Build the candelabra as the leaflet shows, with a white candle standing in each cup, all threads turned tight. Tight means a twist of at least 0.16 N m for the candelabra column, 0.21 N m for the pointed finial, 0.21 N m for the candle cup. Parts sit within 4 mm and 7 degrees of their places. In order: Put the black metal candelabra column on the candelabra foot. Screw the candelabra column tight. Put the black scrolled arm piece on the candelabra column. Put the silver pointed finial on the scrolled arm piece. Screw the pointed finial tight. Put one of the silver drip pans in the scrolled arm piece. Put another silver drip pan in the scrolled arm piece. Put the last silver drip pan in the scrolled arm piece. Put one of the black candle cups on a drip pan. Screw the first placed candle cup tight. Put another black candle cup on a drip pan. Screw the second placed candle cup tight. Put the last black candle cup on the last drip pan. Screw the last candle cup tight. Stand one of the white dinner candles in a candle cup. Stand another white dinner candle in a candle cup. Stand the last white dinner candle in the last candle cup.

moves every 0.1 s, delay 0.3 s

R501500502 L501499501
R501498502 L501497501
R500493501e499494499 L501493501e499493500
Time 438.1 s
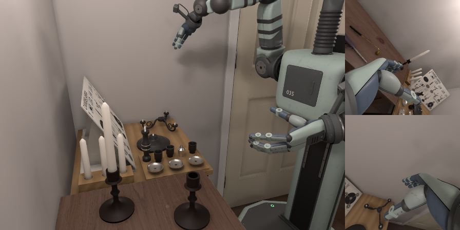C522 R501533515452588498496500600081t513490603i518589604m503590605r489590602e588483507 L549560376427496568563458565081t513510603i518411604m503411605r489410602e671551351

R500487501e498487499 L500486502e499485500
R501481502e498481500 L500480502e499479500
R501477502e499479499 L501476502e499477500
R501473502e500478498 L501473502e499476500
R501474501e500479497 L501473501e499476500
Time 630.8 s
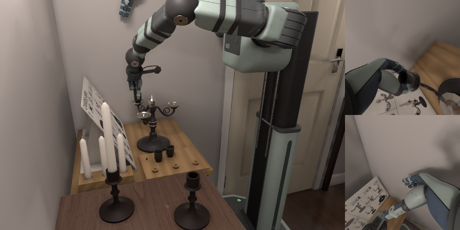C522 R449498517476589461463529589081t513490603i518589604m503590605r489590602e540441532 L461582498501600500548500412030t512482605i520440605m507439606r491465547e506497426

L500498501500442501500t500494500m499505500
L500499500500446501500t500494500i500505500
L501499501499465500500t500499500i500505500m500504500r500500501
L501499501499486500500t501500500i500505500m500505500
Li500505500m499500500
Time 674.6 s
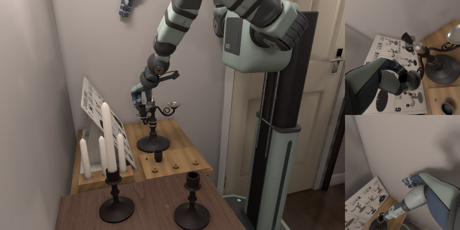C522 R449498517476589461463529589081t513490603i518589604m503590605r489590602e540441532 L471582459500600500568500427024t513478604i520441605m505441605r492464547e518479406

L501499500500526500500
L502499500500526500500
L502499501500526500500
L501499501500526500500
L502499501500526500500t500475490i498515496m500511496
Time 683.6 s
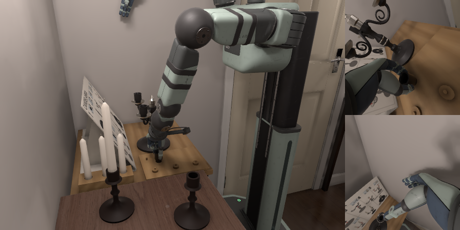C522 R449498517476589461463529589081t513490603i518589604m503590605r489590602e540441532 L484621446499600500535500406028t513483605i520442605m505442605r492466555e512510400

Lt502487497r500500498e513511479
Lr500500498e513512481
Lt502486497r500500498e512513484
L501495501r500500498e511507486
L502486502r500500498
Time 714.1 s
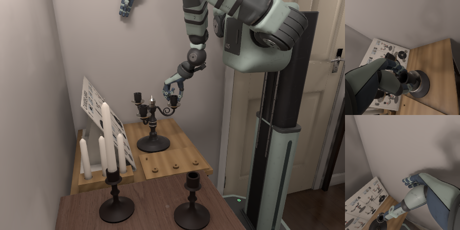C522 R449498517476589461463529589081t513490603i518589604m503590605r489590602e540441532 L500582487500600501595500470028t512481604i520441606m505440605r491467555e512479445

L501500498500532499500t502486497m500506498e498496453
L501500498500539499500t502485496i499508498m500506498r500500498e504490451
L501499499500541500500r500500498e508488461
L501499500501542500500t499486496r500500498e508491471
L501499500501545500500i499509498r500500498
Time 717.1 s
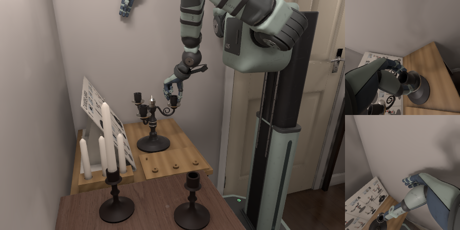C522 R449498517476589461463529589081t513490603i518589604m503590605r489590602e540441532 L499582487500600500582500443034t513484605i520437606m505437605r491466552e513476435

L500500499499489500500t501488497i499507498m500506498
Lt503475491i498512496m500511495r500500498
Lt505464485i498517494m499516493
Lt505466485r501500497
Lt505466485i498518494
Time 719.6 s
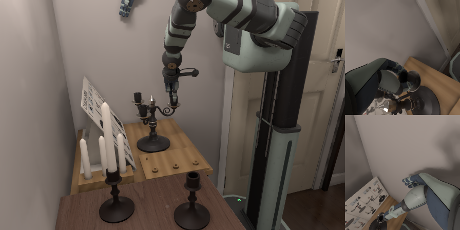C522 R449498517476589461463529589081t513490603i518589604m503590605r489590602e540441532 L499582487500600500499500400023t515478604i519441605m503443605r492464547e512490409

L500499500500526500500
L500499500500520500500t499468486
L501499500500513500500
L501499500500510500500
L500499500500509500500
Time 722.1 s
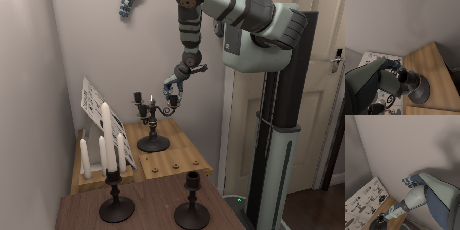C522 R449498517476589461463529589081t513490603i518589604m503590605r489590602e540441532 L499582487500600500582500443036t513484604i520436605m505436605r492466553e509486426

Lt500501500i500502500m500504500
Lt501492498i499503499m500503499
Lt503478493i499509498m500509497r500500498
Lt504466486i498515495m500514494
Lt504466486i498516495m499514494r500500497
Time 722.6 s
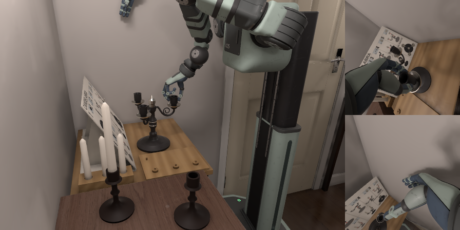C522 R449498517476589461463529588081t513490603i518589604m503590605r489590602e540441532 L499582488499600500598501482028t512482605i520441605m505441605r492467555e509485443

Li498517495m499515494
L501500499500507500500t503467486r500500498
L502500499500518499500r500500498e496505466
L502500498500525499500r500500498
L502500498500526499500
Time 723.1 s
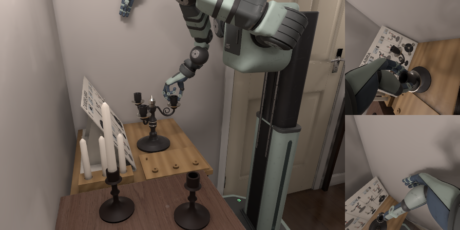C522 R449498517476589461463529589081t513490603i518589604m503590605r489590602e540441532 L500582487499600500598501481024t513479604i521442605m504443604r492466552e509485442

L502500499500521500500r500500498
L502500500500515500500
L502500501500511500500
L502500500500510500500t498468486i497518494r500499499e502508480
L502499500500497500500
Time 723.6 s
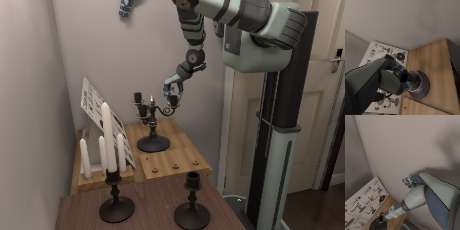C522 R449498517476589461463529589081t513490603i518589604m503590605r489590602e540441532 L499582487500600500586500448024t516478604i521442605m504443604r492466550e508488424

hold
Lt497468486r500499499
hold
hold
L501500500500502500500t498465483i498519493m501516493r500499499
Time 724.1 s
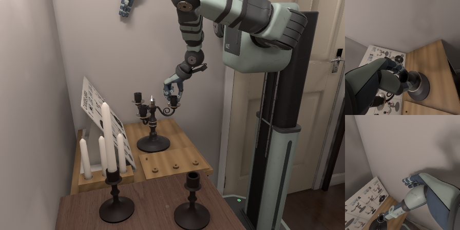C522 R449498517476589461463529589081t513490603i518589604m503590605r489590602e540441532 L499582487500600500583500444024t516478604i520442605m504443605r492465548e508489421

L501500500500504500500
L501500500500507500500t498464483m500516493
L501500500500509500500
L501500500500510500500
L501500500500510500500
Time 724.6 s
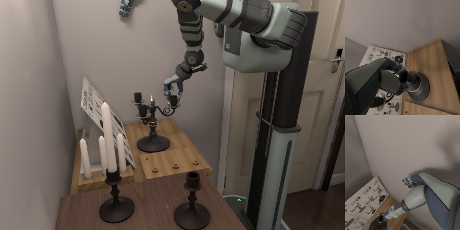C522 R449498517476589461463529589081t513490603i518589604m503590605r489590602e540441532 L499582487500600500581500442024t515479604i520442605m506442605r492464547e509490419

L501500500500508500500
L501500500500506500500
L501500500500504500500t497464482
L501500500500504500500
L502499500500504500500
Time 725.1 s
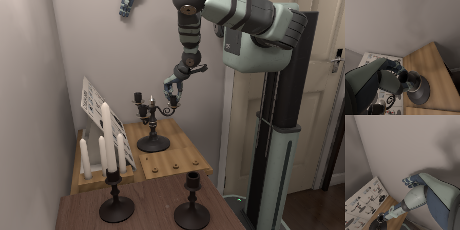C522 R449498517476589461463529589081t513490603i518589604m503590605r489590602e540441532 L499582487500600500572500430024t515479604i520442605m505443605r492464546e510491413

L502499501500504500500t502466484i498520493
L502500501500506500500
L502499501500509500500
L502499501500508500500
L501500500500498500500
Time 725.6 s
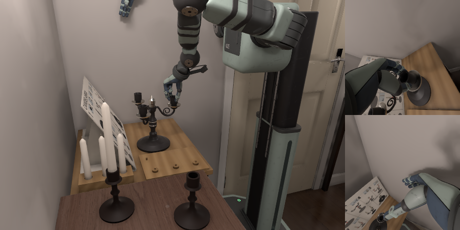C522 R449498517476589461463529589081t513490603i518589604m503590605r489590602e540441532 L499582487500600500567501426023t511478604i520441605m505443604r492464546e510492411

hold
L502499501
hold
hold
L502500501500503500500
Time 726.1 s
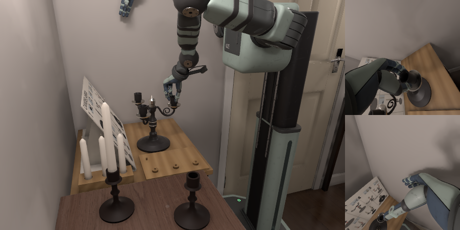C522 R449498517476589461463529589081t513490603i518589604m503590605r489590602e540441532 L499582487499600500566501425023t510478604i521441605m505443604r492464546e510492410

L502500501500505500500
L502500501500508500500t503466484
L502500501500509500500
L503500501500508500500
L501499501500498500500
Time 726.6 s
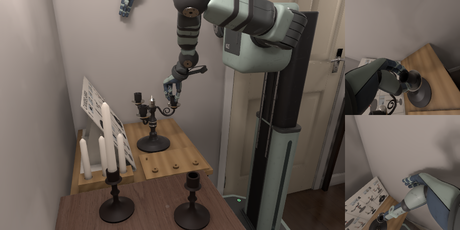C522 R449498517476589461463529589081t513490603i518589604m503590605r489590602e540441532 L499582487499600501563501422023t511478604i521441605m505444604r492464546e511493409

L501499501500496500500
hold
hold
hold
L502500501t501474490i498515495m500510496
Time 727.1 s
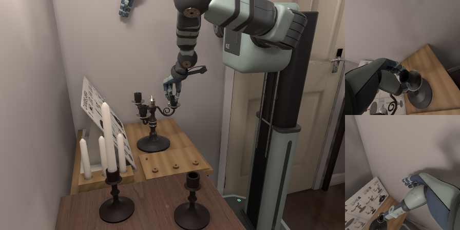C522 R449498517476589461463529589081t513490603i518589604m503590605r489590602e540441532 L499582487499600501561501421023t512478604i521441605m505444604r492464546e511493409

L503500501t500492498i499504499m500503499
L503500502500502500500t500501500i500499500m500499500
L502500502
hold
L501499501500498500500t500500499i500499500m500499500
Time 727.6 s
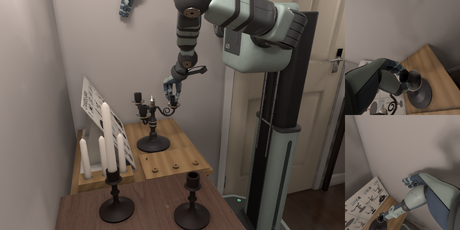C522 R449498517476589461463529589081t513490603i518589604m503590605r489590602e540441532 L499582487499600501561501420026t512480604i521440605m505443605r492464546e511493409

L501500501499485500500t500502500i500497500m500497500
L501500501499474500500t501495500i499502500m501501500r500502509
L501499501500479500500t502483496i498509498m500507498r500502507
Lt502481495i498510498m500509498r500500502
Lt504478494i499510498m500510497r500500498
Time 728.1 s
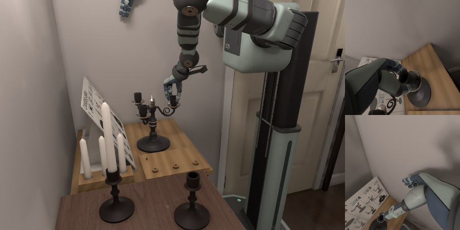C522 R449498516476589461463529589081t513490603i518589604m503590605r489590602e540441532 L499582487500600500574500433029t512481604i521438605m505440605r492465548e509490416

Lt505475492i499511497m500511496r500500498
L501499500500501501500t505474491i499512497m500512496r500500498
L501499501r500500498
Lr500500498
Lr500499498
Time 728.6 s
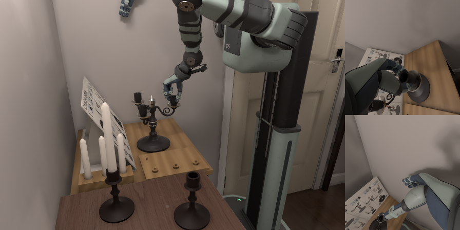C522 R449498516476589461463529589081t513490603i518589604m503590605r489590602e540441532 L499582487499600500578501438024t511478604i521441605m505443605r492466550e509489418

Lt506469487i497515496m499514494
L501499501500502500500t506466484i497517495m499516493
L501498501500504500500t507465483i497518494m499517492r500499499
L501498500500506500500
L501499500500508500500
L501499501500510500500t506468485i498517494m501515493
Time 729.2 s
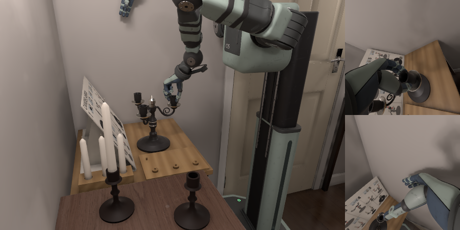C522 R449498517476589461463529589081t513490603i518589604m503590605r489590602e540441532 L499582487499600500577501436023t511478604i520441605m505443605r492464548e509490417

L501499501500510500500t504475490i499513496m501511495e502509484
L502499501500510500500t503472488i499515495m500512494
L502499501501510500500t502468486i498517495m500514494
L502498502501510500500t502465483i498519494m500515493
L502498502500510500500t501466483
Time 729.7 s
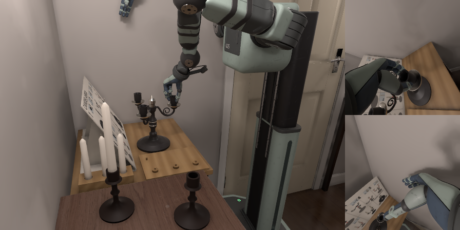C522 R449498517476589461463529589081t513490603i518589604m503590605r489590602e540441532 L499582487499600500568501426023t514478604i520440605m505443605r492464547e510492412

L502498502500508500500t500466483
L503498502500505500500
L503498502500504500500t498466484i498520494
L503498502500504500500
L503498502501504499500t497466484
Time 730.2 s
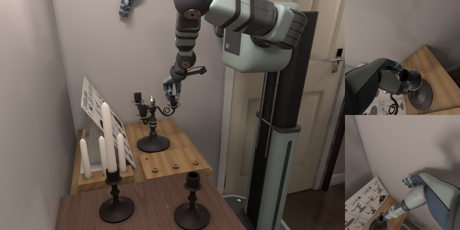C522 R449498516476589461463529589081t513490603i518589604m503590605r489590602e540441532 L498582486499600500555501416023t517477604i520440605m504444604r492464547e511494407

L503498502501504499500
L503498502500505500500t496466484
L503498503500505500500
L502499501500500500500
Lt495466484
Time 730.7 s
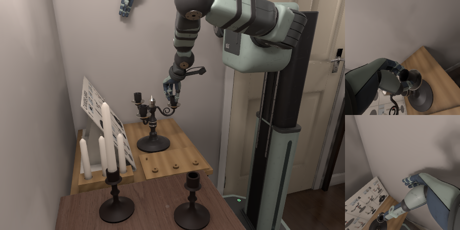C522 R449498516476589461463529589081t513490603i518589604m503590605r489590602e540441532 L498582486499600501550501414023t517477604i520440605m504444604r492464547e512494406

hold
Lt495466484
hold
Lt497467485i499519494m500513494
L502499501500497500500t497483495i500509498m501507498
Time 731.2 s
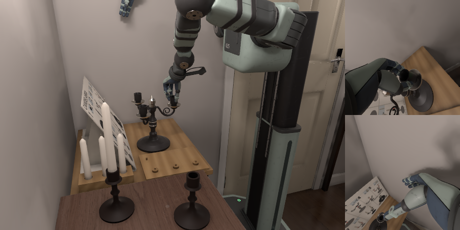C522 R449498517476589461463529589081t513490603i518589604m503590605r489590602e540441532 L498582486499600501550501414023t515477604i519440605m504444604r492464547e512494406

L501499501500492500500t501500500i499500500m501500500
L501499501500492500500t501500500i499499500m500499500
Lt501500500
L502499500500499500500t500500499i500499500m499499500
L501500500i500498500m500499500
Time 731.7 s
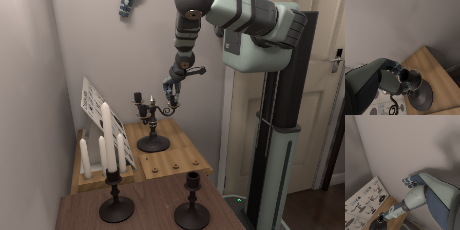C522 R449498517476589461463529589081t513490603i518589604m503590605r489590602e540441532 L498582486499600501557501418026t515479604i519439605m505443605r492464547e511493407

Lt500504500i500495500m500495500r500500501
Lt499510500i500492500m501490500r500501504
L501499500t498511500i501493500r500501504
Lt498506500i501496500r500501504
Li501500500r500501504
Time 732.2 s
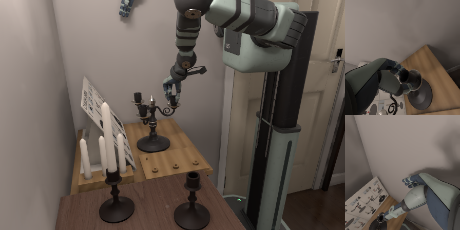C522 R449498517476589461463529589081t513490603i518589604m503590605r489590602e540441532 L498582487499600501558501419033t515482604i519435605m504439605r492464547e511493407

Li500502500r500501504
Lr500501503
L501493500
L501483499500499500500t500499500
L498478493502495500500t500496500i500504500m501503500
